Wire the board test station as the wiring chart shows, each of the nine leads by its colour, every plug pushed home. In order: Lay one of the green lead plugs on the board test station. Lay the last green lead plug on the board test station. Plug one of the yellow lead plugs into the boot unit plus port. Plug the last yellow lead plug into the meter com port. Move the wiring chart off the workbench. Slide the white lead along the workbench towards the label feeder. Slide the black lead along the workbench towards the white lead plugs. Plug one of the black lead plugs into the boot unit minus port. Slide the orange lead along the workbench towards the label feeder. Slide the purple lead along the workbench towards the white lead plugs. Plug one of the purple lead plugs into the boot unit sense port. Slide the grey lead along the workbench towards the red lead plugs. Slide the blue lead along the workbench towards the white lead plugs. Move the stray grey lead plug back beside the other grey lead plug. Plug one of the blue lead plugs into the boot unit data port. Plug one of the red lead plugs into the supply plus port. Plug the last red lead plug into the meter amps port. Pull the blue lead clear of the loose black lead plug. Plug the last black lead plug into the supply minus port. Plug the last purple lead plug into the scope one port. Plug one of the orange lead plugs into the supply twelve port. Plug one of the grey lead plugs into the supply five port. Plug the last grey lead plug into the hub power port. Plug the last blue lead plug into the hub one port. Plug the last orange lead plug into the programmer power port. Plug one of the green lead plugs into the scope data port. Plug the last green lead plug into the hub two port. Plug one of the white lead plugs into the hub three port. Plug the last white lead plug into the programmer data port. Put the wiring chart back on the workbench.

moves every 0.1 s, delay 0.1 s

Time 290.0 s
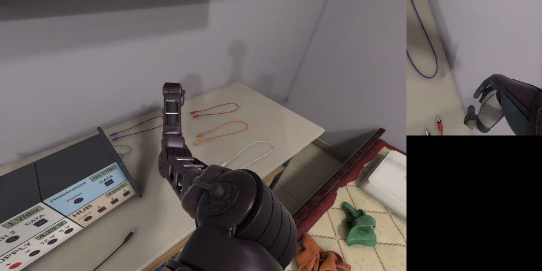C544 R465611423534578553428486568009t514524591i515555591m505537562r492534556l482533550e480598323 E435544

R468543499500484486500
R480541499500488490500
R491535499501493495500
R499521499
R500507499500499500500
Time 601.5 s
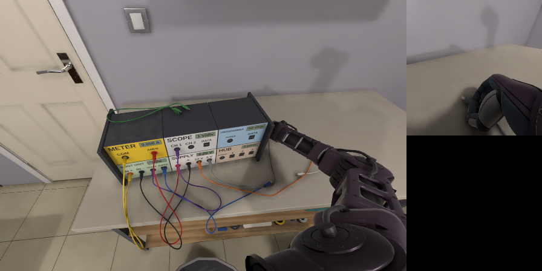C547 R572639394466580549583500556001t515528589i516547591m505536560r492534554l482533549e588584297 E478547

Ri503488493m500500497l501500498
Rt502513494i503489494r500500498
Rm500500497r500500498l501500498
Rt502508496i502492496r500500498l500500498
R500497498m500500497r500500498
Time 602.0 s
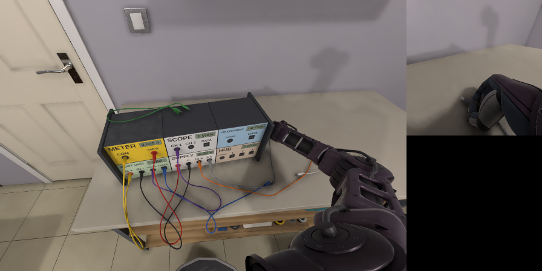C547 R572639394466580550583500556001t514529590i515547591m505536556r492534551l483533546e588584297 E478547

R505484488499500502500r500500498l500500498
R510469476497500505500m500500498r500500498
R509465464495499510500i500491495m500501498r500501498l500501498
R504471455492498514500t501510495i500490493
R498479451491498517500t502512494i502488492m500501499
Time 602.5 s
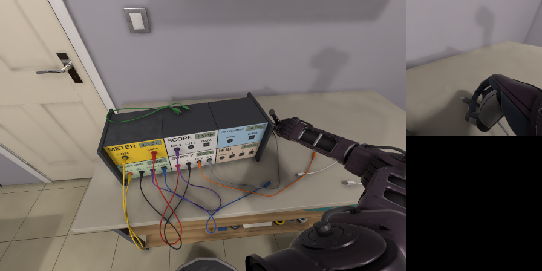C547 R575629383459579546582510557001t515529590i515547592m505537553r492534548l482534544e597574292 E478547

R494485449490498518500t502514493i502487491r499501499l500501499
R491489448489498518500t502516491i499485489
R488491448489498519500t503518490i502484488e506449485
R484496449489498519500t503518489r500501499e503460486
R479502452490498518500t504519489i504482488
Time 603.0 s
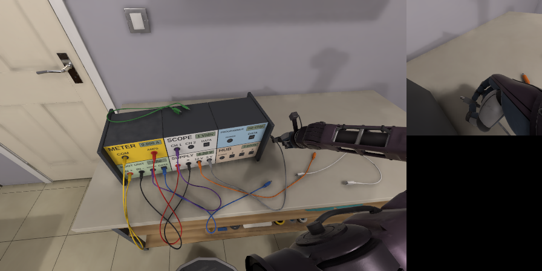C547 R570623359435569532572543554001t514529590i516547592m505538553r491535547l482535543e606546283 E478547

R471512460491498516500t504519488
R467518470492498514500
R475515482494498510500t503518489i504484488
Rt503513493i503488492r500501500
Rt501510495i502491494
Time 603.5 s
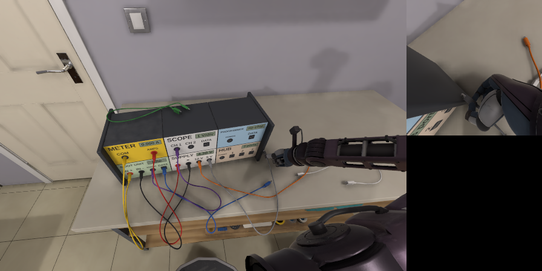C547 R558628344420556522559564549000t516529590i515547592m505538553r492536547l482535542e606543280 E478547

hold
Rt500512494i502489493
Rt500514492i503486491 B501504497
Rt501516490i503484489 B504515487
Rt501517489i503482487 B509531474
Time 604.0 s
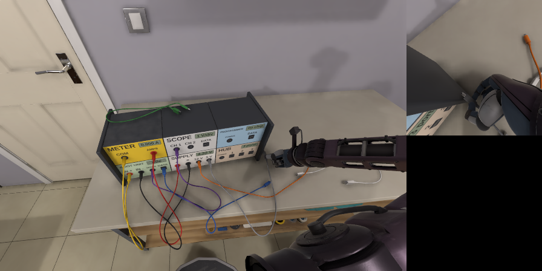C547 R558628343420556522558565549000t516530590i516547592m505538553r492536547l482535542e606543281 E478547

Rt502518489 B513544463
Rt501516490i504483489 B515551457
Ri503485490 B515551456
Rt500511494i502489493 B514546460
Rt500508496i502491495 B510535470
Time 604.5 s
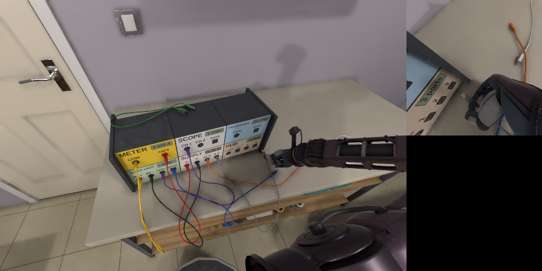C547 R558627344420556522558564549000t516530591i516547592m505538553r492536547l482535542e607543281 E478547

B505519484
B502510491
Rt501509495i500491494 B502516485
B503532473
B504546461
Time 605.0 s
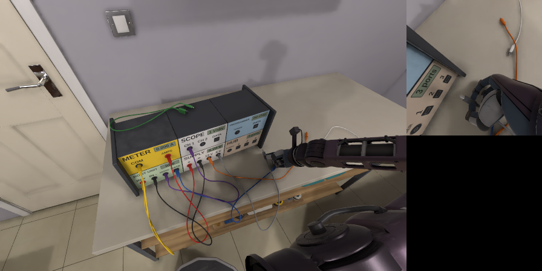C547 R557628343420555521558565549000t515529591i519547592m505538553r492536547l482535542e605543282 E478547

B505553456
B506552456
R501502501500500500500 B505545462
Rt503510495i497491494 B503532472
B501516486
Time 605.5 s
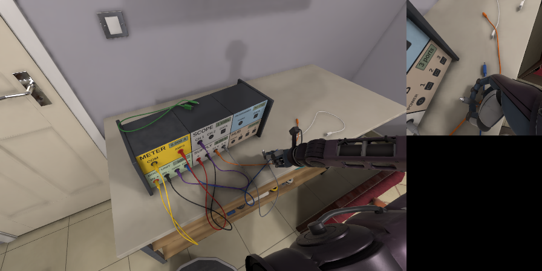C547 R559627344420556522559564550000t514529591i521546592m505538553r492536547l482535542e609543283 E478547

hold
hold
hold
Rt504510495
hold
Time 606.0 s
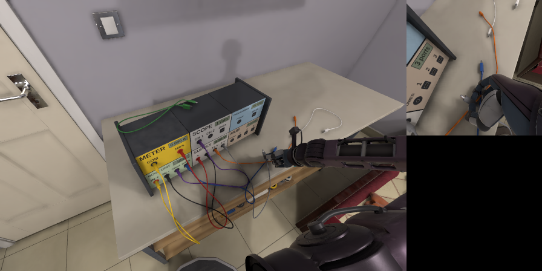C547 R558628343420556522558564550000t515529591i518546592m505538553r492536547l482535542e606543281 E478547

hold
hold
hold
R480493507
R461488515
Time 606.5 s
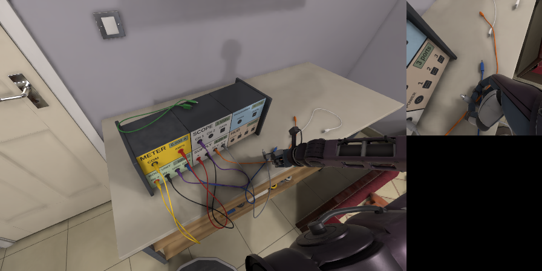C547 R558627344420556522559564550001t516529591i518546592m505538553r492536547l482535542e606543281 E478547

R450490522
R454498523t503512493i500489493
R467510521t503511494i500490494
R479517517t503513493i501489493
R490515510501500500500t502511495i502492496
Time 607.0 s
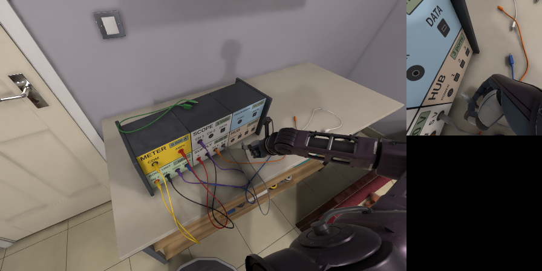C547 R538628354420556521558564550001t517529591i515546592m505538553r492537547l482535542e602564288 E478547

Rt502510495i502493496
hold
Rt501509495i501491495
hold
R498499501
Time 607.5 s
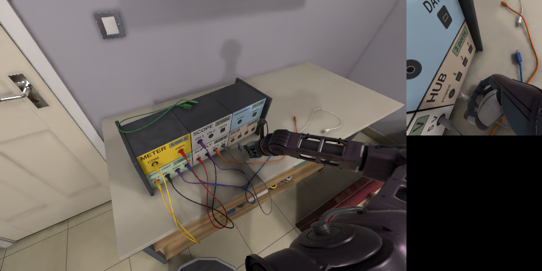C547 R537630355420556522558564550000t518529591i518547592m505538553r492536547l482535542e601566289 E478547

R496499505
R494499508
R493499509
R494499507i499490494
R496499504
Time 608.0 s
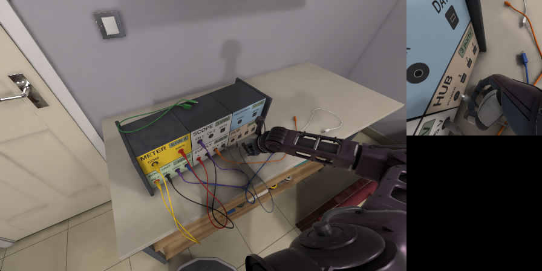C547 R535629358420556522558564550001t518529591i518547593m505538553r492536547l482535542e600569290 E478547

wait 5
R500500499
hold
R500500500
hold
R499500500
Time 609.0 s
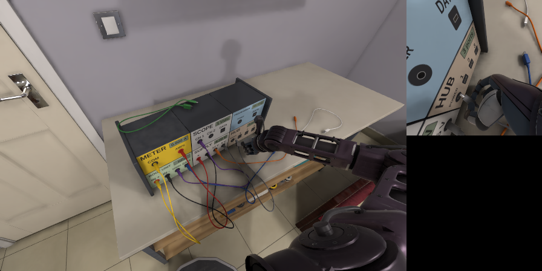C547 R535629359420556522558564550001t517529591i519546592m505538553r492536547l482535542e599570291 E478547

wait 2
R498500500
R497499501
R496499503
R497499503
R497500503
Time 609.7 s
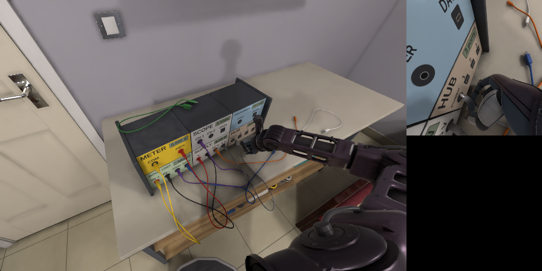C547 R534630360420556522558564550000t517529591i519546592m505538553r492536547l482535542e599570291 E478547

R497499502499501500500
R497499502498502499500
R497499502498503499500t502511495i499490493
R498500502499502499500t502513494i499488492
Rt503515492i500487491
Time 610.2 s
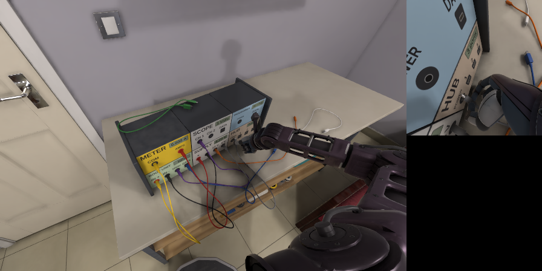C547 R533629361421557523560565547001t516528591i517546592m505538553r492537547l482535542e598572293 E478547

Rt503517490i502486491
Rt504519488i503485489
Rt503520487i503483488
Ri503484489
hold
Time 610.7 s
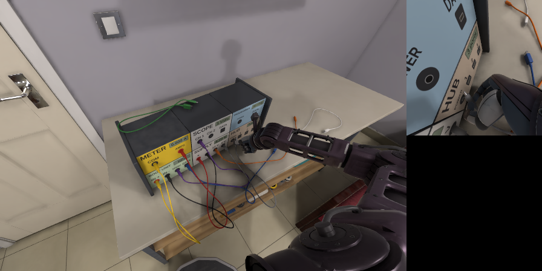C547 R533630361421557523561564547000t518529591i516546591m505538553r492536547l482535542e597572293 E478547

R498499500
hold
hold
R497499502497504498500
R496498504494508495500
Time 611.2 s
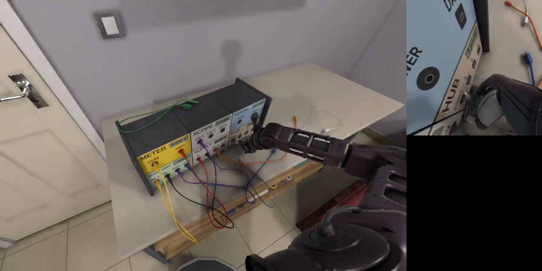C547 R533630361422558523562565545000t518529591i516546592m505538553r492536547l482535542e597573293 E478547

R495498505493510495500
R494499505494508496500
R494499505496505497500
R495499505
R495499505t499519488
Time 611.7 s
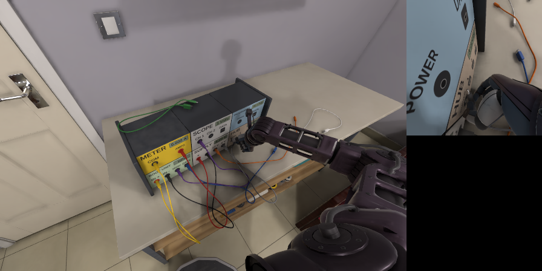C547 R532629363429565527570564532000t520529591i516546592m505538553r492537547l482535542e593576296 E478547

R495499505500500500500
hold
hold
hold
hold
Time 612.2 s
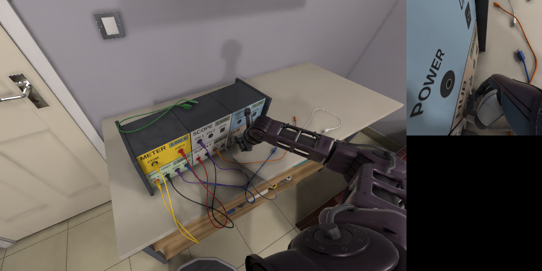C547 R531629364429565527570564531000t520529591i516546592m505538553r492537547l482535542e592577297 E478547

hold
R498499502t497519488i504483488
R499500501
hold
R498500502
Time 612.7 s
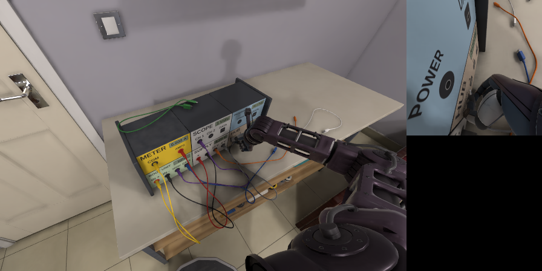C547 R531629364429565527570564532000t519529591i515546592m505538553r492536547l482535542e592577297 E478547

hold
R497500503
R496499503
R496499503
hold
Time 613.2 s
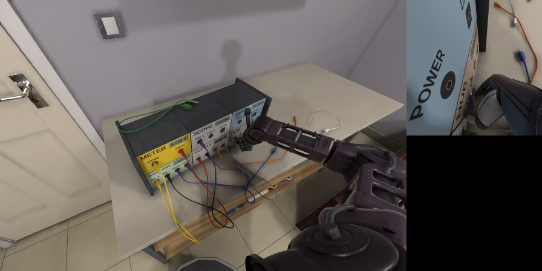C547 R531629364429565527570564532000t519530591i515546592m505538553r492537547l482535542e592577297 E478547

R497499503
Rt497518488i504482487
hold
hold
hold
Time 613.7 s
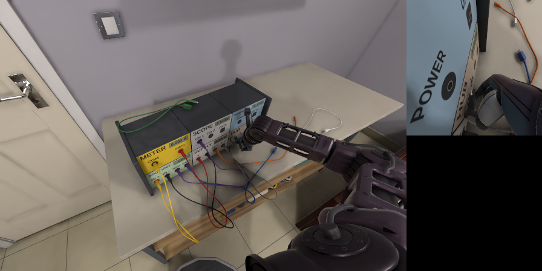C547 R531630364429565527570564532000t517530591i515547592m505538553r492537547l482535542e592577297 E478547

hold
hold
hold
hold
hold
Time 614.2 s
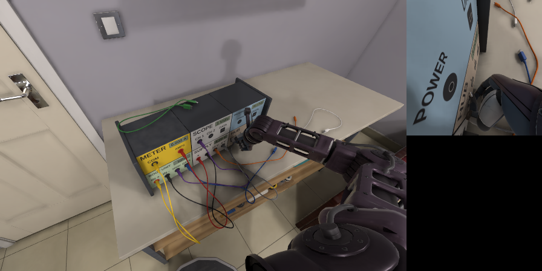C547 R531629364429565527570564532000t514530590i516547592m505538553r492536547l482535542e592577297 E478547

R498499500
R502499493
R507498486
R511498481500500500500t505515492i503483488
R512497480t505510495i503487491
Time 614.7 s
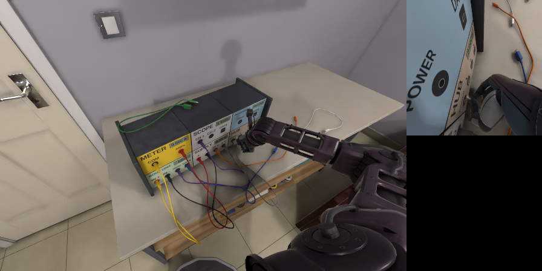C547 R533629361429565527570564532000t510531589i516547592m505538553r492537547l482535542e594575295 E478547

R512498480t505506498i502490494
R511498481t505507497
R507499487
R503499494i502491494
hold
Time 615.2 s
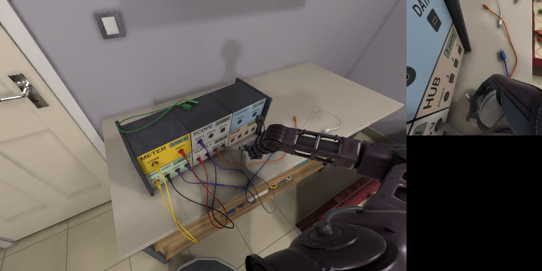C547 R538628353429565527570564532001t513529590i515547592m505538553r492536547l482535542e600567290 E478547

hold
R501503499503497491500
R503506497506493482500
R503509497509490476500
R502509498511489474500t502511495i502489493
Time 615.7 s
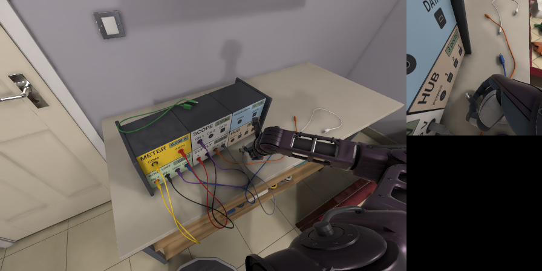C547 R540631353440575527578547542001t514529590i515547592m505538553r492537547l482535542e599570291 E478547

R501510498512489473500t503513494i503487491
R500510499513489474500t503514493i503486490
R499512499512490477500t503516491i503484488
R499513499510491482500t503518490i504483487e491515503
R499513499506495489500t503519489i504482486
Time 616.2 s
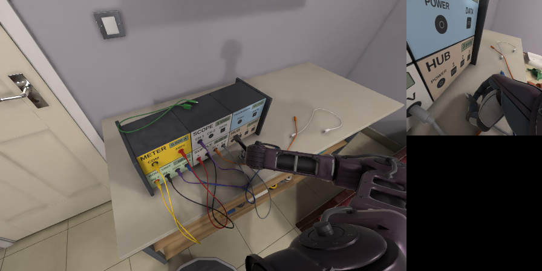C547 R541636352466588534580507560000t514529590i515547592m505538553r492537547l482535542e595578293 E478547

R499511500t503517491i504484488
Rt502511495i503488492
hold
R500502499t501513493i503486490
Rt502516492i504485489
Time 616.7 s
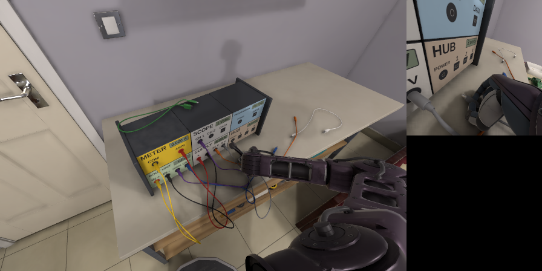C547 R541639353471588537578500562000t515529590i515546592m505538553r492537547l482535542e593581293 E478547

Rt502517490i504483487
Rt502518490
hold
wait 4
R499500500500500500500
hold
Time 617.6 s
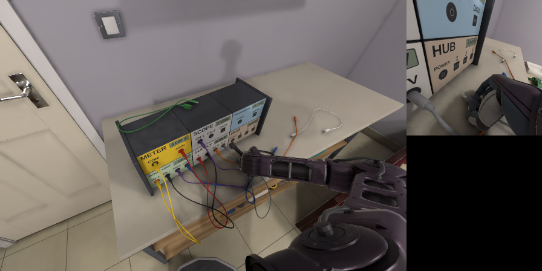C547 R541639353471588537578500562000t516530590i516546591m505538553r492537547l482535542e593581293 E478547

hold
hold
R499500500500500500500
hold
hold
hold
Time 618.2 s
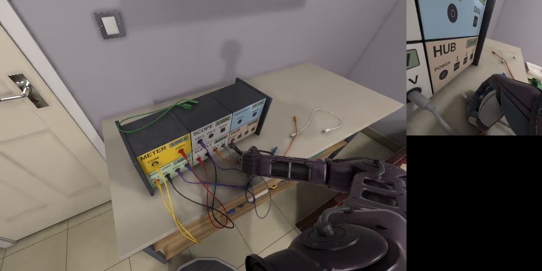C547 R541639353472589537578499563000t515530590i516546591m505538553r492537547l482535542e593582293 E478547

Rt501515492i503485489
Rt500507497i501493496
Rt500499500i500501500
Rt501497500i500503500
Rt500496500i499504500
Ri500503500
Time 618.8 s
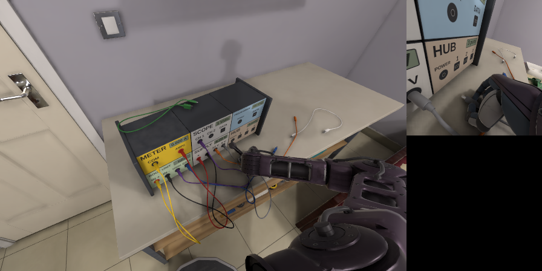C547 R541639353471589536578500562004t515527590i515549592m505538553r492537547l482535542e593581293 E478547

Ri500504500m500500501r500500501l500500501
Rt500501500i500503500m500499505r500498503l500499503
Rt500501501r500499503l501498503
Rm500500505r500499504l500499504
Rm500500505
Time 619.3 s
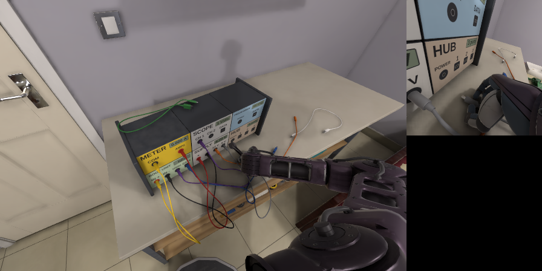C547 R541639353471589537578500562007t515526591i515553592m505537558r492535550l482533546e593582293 E478547

R500500499502500501500l500500502
R501501498503501503500m500500503r500500502
R501501498505501504500l500500501
R500500498505501505500r500500502l500500501
Rl500500501
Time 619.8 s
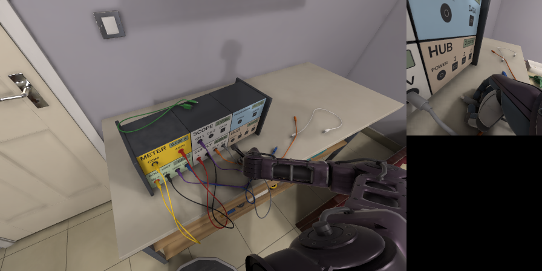C547 R541639352468585541579500562006t515526591i515554592m505537562r492535553l482533548e594581292 E478547

Rr500500501l501500501
hold
Rr500499501l500500501
Rl500500501
Rt499504500i500495500r500499501
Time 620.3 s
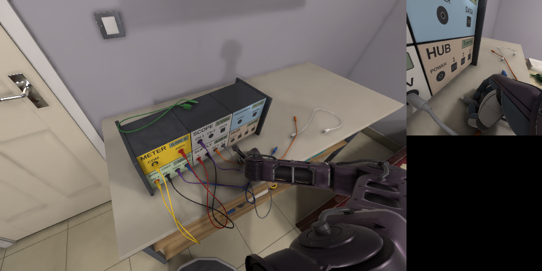C547 R541639352467584542579500561006t515526591i515554592m505537562r492534555l482533549e595581292 E478547

hold
R499500499i501495500
Rt500498500i500497500
Rt501504497i501494497r500500499
Rt502513492i503487492m500500497r500500498l500500498
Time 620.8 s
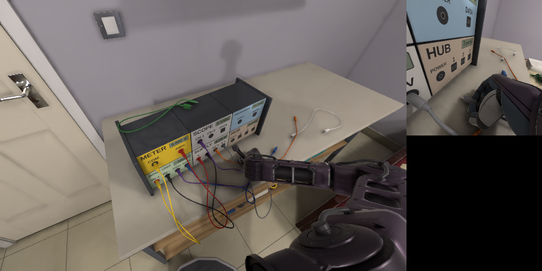C547 R541639352467584542579500561002t514528591i515548592m505537562r492534555l482533550e595581292 E478547

Rt503520488i504482487r500500497
Rl501500498
Rm500500497r500500498l501500498
Rr500500498
Rm500500497r500500498l500500498
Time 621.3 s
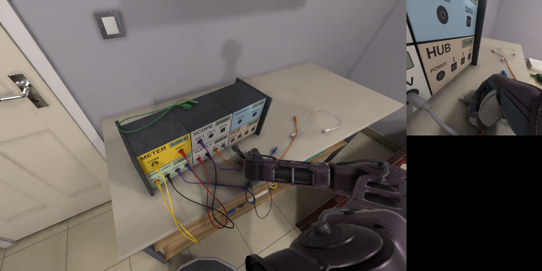C547 R541639352467584542579500562000t515530590i516547592m506537558r492534552l483533547e595581292 E478547

hold
Rm500500498r500500498l500500498
hold
R500492500497501504500t503519488m500500498r500501498l500501498
R500479500492502511500
